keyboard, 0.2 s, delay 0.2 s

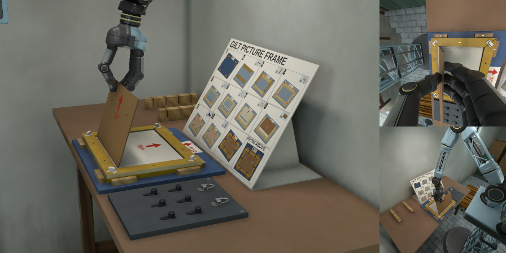R -207 345 1432, -22 97 -10, 92 23 32, 0, tips 0 -12 176, 30 7 179, 0 8 178, -30 10 178. Base. Camera 538, 0 31 95, 100 0 0

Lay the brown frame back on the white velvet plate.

-
